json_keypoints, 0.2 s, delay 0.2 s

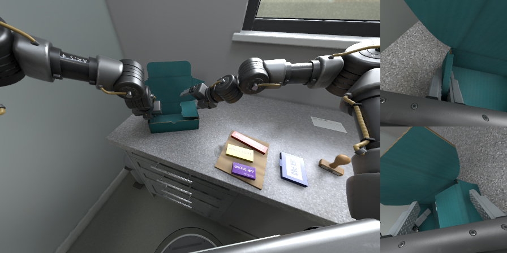R 634 -88 97, 63 53 -57, -1 -72 -69, 95. L 638 103 34, 58 0 -81, -2 -100 -1, 9. Base. Head -8 44. Camera 130 -12 424, 71 -10 -70, -14 -99 0
{"right": {"points": [559.1, -151.8, 165.1, 634.8, -46.1, 136.5, 633.6, -129.6, 57.0]}, "left": {"points": [568.3, 103.0, 131.4, 638.1, 88.5, 33.9, 638.7, 117.2, 34.3]}, "base": [0.0, 0.0, 0.000], "head": [-0.141, 0.770]}

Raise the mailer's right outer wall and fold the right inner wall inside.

{"right": {"points": [560.1, -166.1, 158.4, 635.2, -58.4, 141.1, 634.3, -130.2, 54.7]}, "left": {"points": [567.4, 102.8, 125.4, 638.3, 90.7, 28.6, 638.9, 114.8, 29.0]}}
